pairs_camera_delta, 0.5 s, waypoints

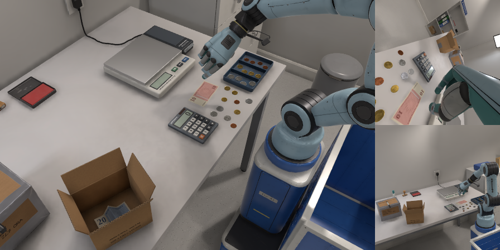R 74 -187 1143, -43 42 80, -50 63 -60, 14, tips 18 33 148, 18 78 149, 7 52 88, -12 48 79, -25 47 71. Camera 850, 1 -66 -75

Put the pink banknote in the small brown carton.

position x=-10 y=+27 z=+37 rotation rx=-8.7 ry=+12.7 rz=-11.9 grip=+24 thumb thumb_x=+0 thumb_y=-17 thumb_z=+0 index index_x=+0 index_y=+18 index_z=+0 middle middle_x=+0 middle_y=+0 middle_z=+0 little little_x=+0 little_y=+0 little_z=+0
